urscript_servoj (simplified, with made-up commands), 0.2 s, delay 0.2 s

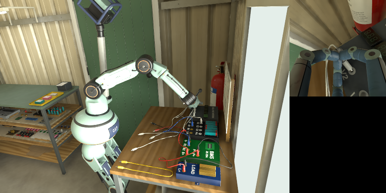R joints -10 56 77 77 56 20, 598 320 73, 8 85 -53, 45 -50 -74, 0, tips 0 -5 134, 9 6 133, -6 3 135. Torso joints 299. Base. Camera 714 -1020 711, -33 86 -39, 94 32 -9
servoj([-0.1772, 0.9718, 1.3405, 1.3426, 0.9789, 0.3482])
rq_move(255)
set_thumb([0.000, -0.005, 0.134])
set_index([0.009, 0.006, 0.133])
set_middle([-0.006, 0.003, 0.135])
set_torso([0.299])
set_base([0.000, 0.000, 0.0000])

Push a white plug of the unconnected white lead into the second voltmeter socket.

servoj([-0.1767, 0.9483, 1.3468, 1.2722, 0.9450, 0.4007])
set_thumb([0.000, 0.001, 0.130])
set_index([0.003, 0.003, 0.129])
set_middle([0.001, -0.001, 0.129])
set_base([0.000, 0.000, 0.0001])
